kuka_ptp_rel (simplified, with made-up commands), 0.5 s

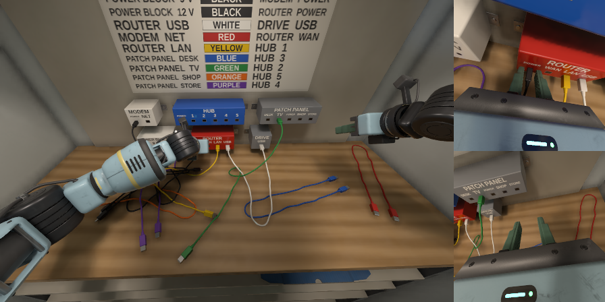R joints 135 71 -103 115 64 -55 49, 588 -351 222, 76 8 -64, 10 -100 -1, 34. L joints 90 24 -70 87 25 -71 64, 695 117 68, 76 -1 -65, 1 -100 3, 23. Torso joints 430. Base. Head 0 40. Camera 186 0 480, 76 0 -64, 0 -100 0

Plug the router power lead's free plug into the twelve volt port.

R: PTP_REL {A1 0.00, A2 -0.07, A3 0.00, A4 0.00, A5 -0.03, A6 -0.04, A7 0.06}
L: PTP_REL {A1 1.07, A2 6.13, A3 2.83, A4 13.43, A5 5.92, A6 -5.29, A7 -3.24}
